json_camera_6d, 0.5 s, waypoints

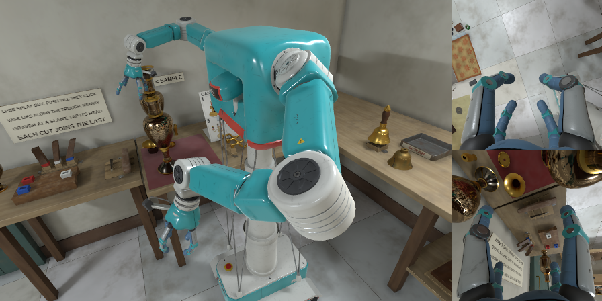R -440 -283 1176, -25 79 56, -68 27 -69, 126, tips 0 -73 123, 73 0 123, 0 73 123, -73 0 123. L -125 238 645, -24 88 41, -73 -44 52, 56, tips 0 35 123, 34 0 123, 0 -34 123, -34 0 123. Base. Camera 735, -9 -84 -53
{"right": {"position": [-0.440, -0.283, 1.176], "rotation": [0.693, 0.553, -0.463, -0.675, 0.272, -0.686], "gripper": 0.126, "thumb": [0.000, -0.073, 0.123], "index": [0.073, 0.000, 0.123], "middle": [0.000, 0.073, 0.123], "ring": [-0.073, 0.000, 0.123]}, "left": {"position": [-0.125, 0.238, 0.645], "rotation": [-0.641, 0.177, -0.747, -0.730, -0.439, 0.523], "gripper": 0.056, "thumb": [0.000, 0.035, 0.123], "index": [0.034, 0.000, 0.123], "middle": [0.000, -0.034, 0.123], "ring": [-0.034, 0.000, 0.123]}, "base": [0.000, 0.000, 0.000]}

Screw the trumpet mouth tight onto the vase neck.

{"right": {"position": [-0.439, -0.198, 1.319], "rotation": [0.905, 0.383, -0.185, -0.373, 0.506, -0.777], "gripper": 0.126, "thumb": [0.000, -0.073, 0.123], "index": [0.073, 0.000, 0.123], "middle": [0.000, 0.073, 0.124], "ring": [-0.073, 0.000, 0.123]}, "left": {"position": [-0.125, 0.238, 0.645], "rotation": [-0.641, 0.177, -0.747, -0.730, -0.439, 0.523], "gripper": 0.056, "thumb": [0.000, 0.035, 0.123], "index": [0.034, 0.000, 0.123], "middle": [0.000, -0.034, 0.123], "ring": [-0.034, 0.000, 0.123]}, "base": [0.000, 0.000, 0.000]}
